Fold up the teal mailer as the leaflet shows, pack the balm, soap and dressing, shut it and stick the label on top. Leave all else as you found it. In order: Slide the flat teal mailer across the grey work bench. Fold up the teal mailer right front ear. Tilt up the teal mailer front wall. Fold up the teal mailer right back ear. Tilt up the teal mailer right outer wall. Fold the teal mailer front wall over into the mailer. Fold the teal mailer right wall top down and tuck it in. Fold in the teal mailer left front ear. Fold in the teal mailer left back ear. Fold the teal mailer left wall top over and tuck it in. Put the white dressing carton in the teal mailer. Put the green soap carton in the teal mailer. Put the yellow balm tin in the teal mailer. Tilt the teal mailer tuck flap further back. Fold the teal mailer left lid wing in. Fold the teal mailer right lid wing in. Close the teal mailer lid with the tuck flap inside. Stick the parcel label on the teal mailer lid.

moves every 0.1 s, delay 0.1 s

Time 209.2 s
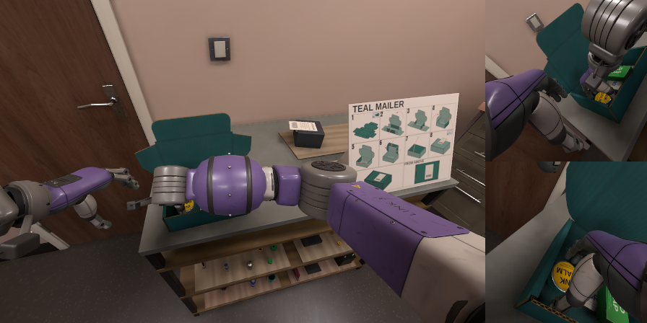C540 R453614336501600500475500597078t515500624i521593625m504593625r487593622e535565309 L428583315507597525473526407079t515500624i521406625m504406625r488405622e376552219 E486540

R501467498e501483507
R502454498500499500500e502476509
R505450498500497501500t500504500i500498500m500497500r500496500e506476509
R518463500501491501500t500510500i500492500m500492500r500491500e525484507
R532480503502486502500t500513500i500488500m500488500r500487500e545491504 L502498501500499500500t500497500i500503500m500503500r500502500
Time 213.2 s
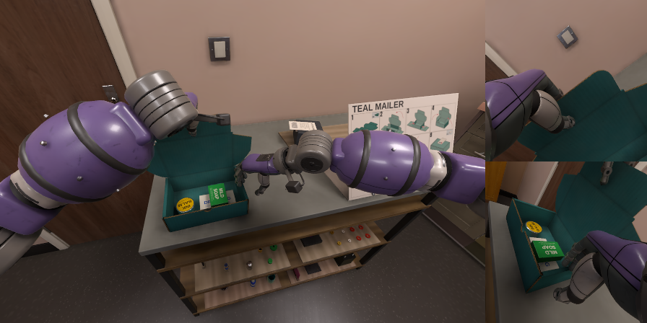C539 R502599342484598510415481550042t515518624i521575626m504574625r487576621e597550294 L465559356488589543514545412002t515464624i521448626m504446625r488449622e412556279 E486540

Rm500506502 L499509504517500505500t501489496i500508497m500501499
L497509508516500505500t502485495i499509496m500503499e494512491
L496511513516500505500i499508497r500503498e495511492
L495513517517500505500t502487496r501504498
L495515518517500505500
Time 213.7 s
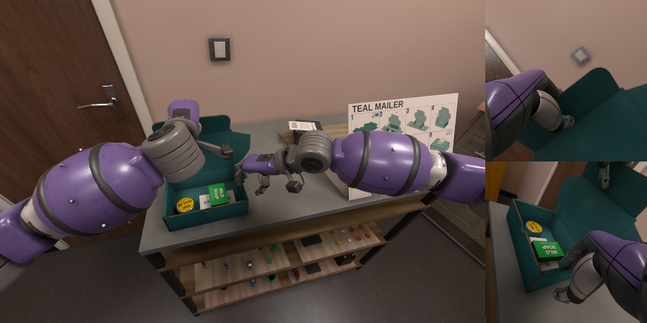C539 R502599342484598510415481550042t515518624i521575626m504576625r487576621e597550294 L464560360481569569509572431000t515462624i521448625m504448624r487450622e410564274 E486540

L495516517517500505500
L495518516516500505500t501491497i499511496m500502499
L495519515516500505500
L495521516516500505500e507513496
L495523517516500504500e510512498
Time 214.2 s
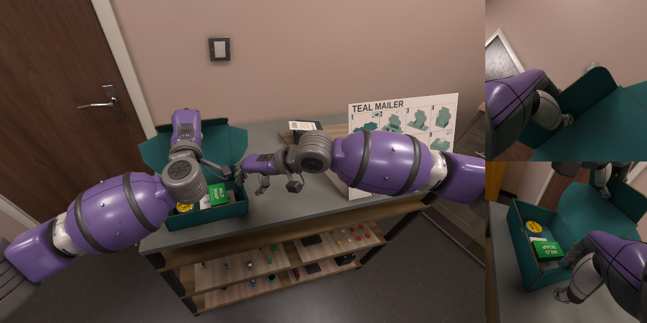C539 R502599342484598510415481550042t515518624i521575626m504576625r487576621e597550294 L461564368476543587501590456000t515460623i520446626m504447625r487449623e412571271 E486540

Rm499504503 L494526520513500503500t501493498i500513495r501507497e513511501
L494526519510500503500
L499513504502500501500t501494498i499513495m501504498
Rm499505502 L504498486494500498500i499512496
L506489476490500497500i498514495
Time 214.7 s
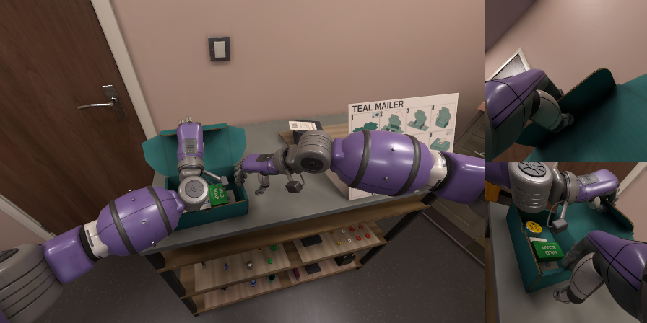C539 R502599342484598510415481550042t515518624i521575626m504574626r487576621e597550294 L460569373474527593497596472000t515460623i521446626m504447625r487449623e414574271 E486540

L507488474490500497500i499513494
L507492473491500498500e490497495
L507495473492500498500i500512495e492497496
L507497474492500498500
L506498478494500498500
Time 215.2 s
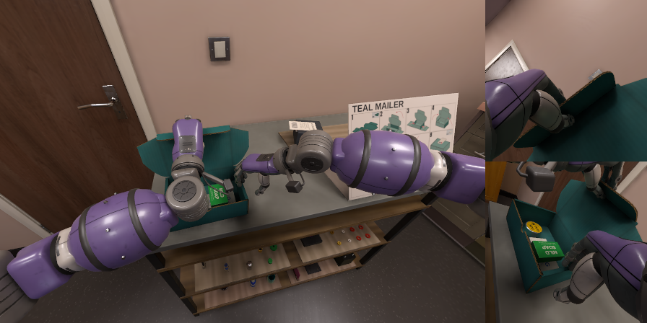C539 R502599342484598510415481550042t515518624i521575626m504575625r487576621e597550294 L464563358476541588501591458000t515462624i521448626m505448624r488451622e409573268 E486540

Rm500506502 L504500487496500499500
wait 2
L500502501
Lt500492498i498507497m500501500r500502499
Rm499506502 Lt500497499i499503499m500501500r500501500
Lt500501500i500499500m500499500r500499500
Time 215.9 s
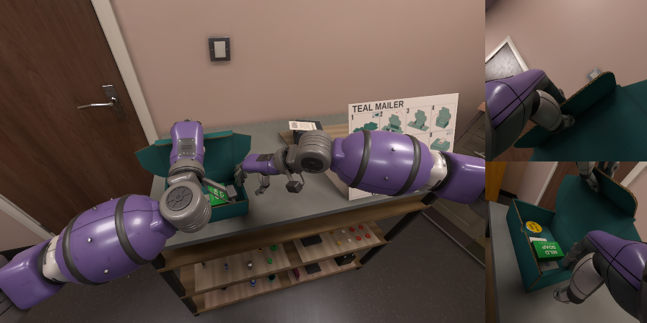C539 R502599342484598510415481550042t515518624i521575626m504575625r487576621e597550294 L465563353477545586502589454000t515463624i521448626m505449624r487451622e409573267 E486540

L500502501i501499500m500498500r500499500
Lt500502500i501498500m500498500r500498499
Lt500503500i500498500m500497500r500498500
Lt500506500i500493499m500494500r500497499
Lt500511500i500484500m500487501r500479501
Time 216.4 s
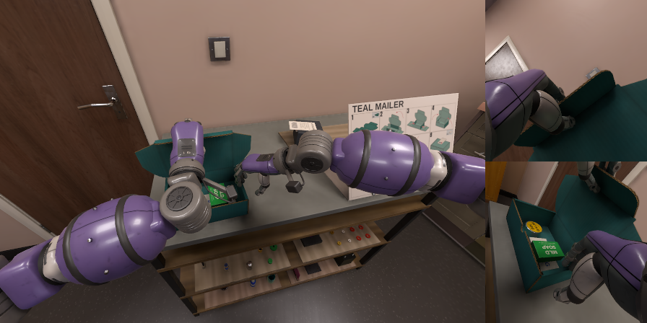C539 R502599342484598510415481550042t515518624i521575626m504575625r487576621e597550294 L465563353477545586502589454007t515466624i522444626m505445624r487448622e409573267 E486540

Lt500512500i500480498m500485501r499477499
Lt500508500i499488499r500479498
Li499497499r501494499
Lr501501500
R501504500t500503500i500497500m499500501r500498500 Li499502501
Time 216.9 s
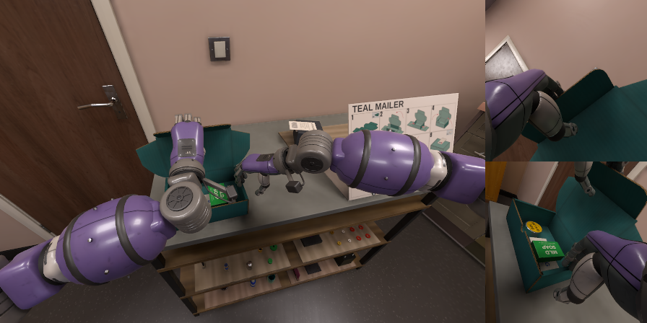C539 R502599342484598510415481550042t515518624i521575626m504575625r487576621e597550294 L465563353477545586502589454033t515477624i521428625m505430625r487425621e409574267 E486540

R508494501t500502500i500498500m500500501r500496500 L500500501r500503500
R515484503499501500500t501508499i500495499m500498500r500496500 Lm499499500
R516477506498505505500t501514497i499492498m501494498
R515477508495510509500t501517496i499490498m500493498 L501499497
R511484509494512511500t500498501i500501501m500499500 L503494488
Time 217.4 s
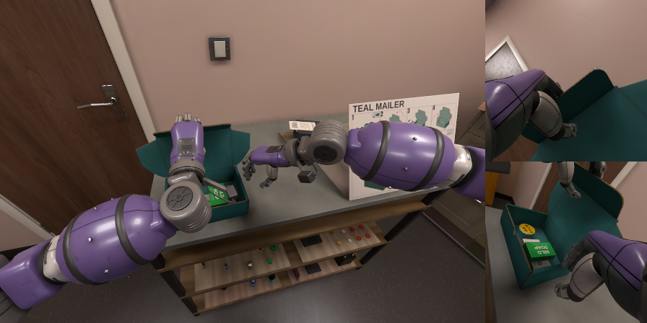C540 R508591343478597508421478557022t516531622i521566624m504571624r487572621e602546290 L466563352477545586502589454034t515477624i521429626m504429625r488429621e409573267 E486540

R507491510494513512500m500500501 L505489479e499499500
R505494509494514513500t499489503 L506485473500500499500e499498500
R505493509494514513500 L503484471500500497500e498499499
R505493509495514513500 L492488475498500491500e492502492
R505494509495513513500 L480496482497500485500e485503484
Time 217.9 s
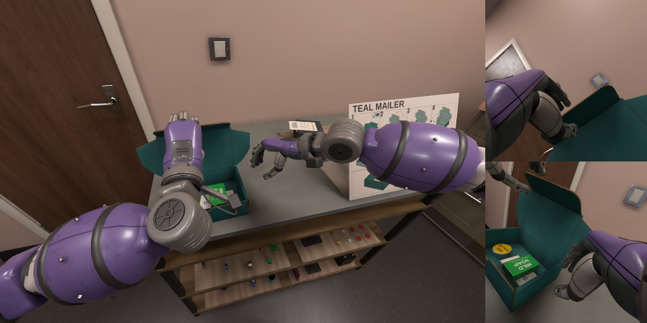C540 R510586348458591505443469577033t515523625i521571626m504571625r487572621e606546285 L466556340480548585507588453034t515477624i521429626m504429625r488429621e407573265 E486540

R504493509494513513500 L473500489497500482500e481502478
R505494508494513512500 L471503494497500481500e479501476
R505495508495514512500 L470504496497500481500e479499475
R505495508495514513500 L471505496496500482500e479498474
R504494509494514513500 L470504496497500481500e478496472
